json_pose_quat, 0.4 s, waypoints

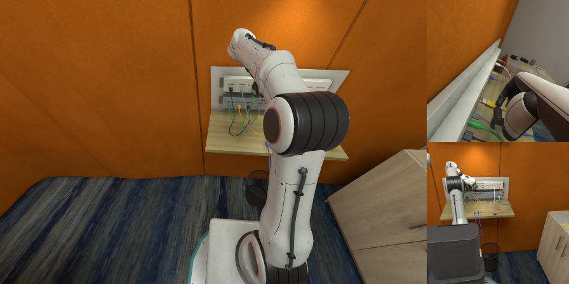R 684 -52 1033, 23 -7 -97, -12 -99 5, 0, tips 24 55 154, 26 76 156, 9 62 97, -14 59 86, -31 57 78. Base. Camera 20 162 1418, 67 4 -74, 7 -100 0
{"arm": {"position": [0.684, -0.052, 1.033], "rotation": [0.029, 0.991, -0.055, 0.115], "gripper": 0.000, "thumb": [0.024, 0.055, 0.154], "index": [0.026, 0.076, 0.156], "middle": [0.009, 0.062, 0.097], "ring": [-0.014, 0.059, 0.086], "little": [-0.031, 0.057, 0.078]}, "base": [0.000, 0.000, 0.000]}

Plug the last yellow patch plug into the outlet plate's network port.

{"arm": {"position": [0.694, -0.053, 1.032], "thumb": [0.025, 0.058, 0.153], "index": [0.027, 0.073, 0.155], "middle": [0.009, 0.063, 0.096], "ring": [-0.014, 0.059, 0.085], "little": [-0.030, 0.057, 0.077]}}
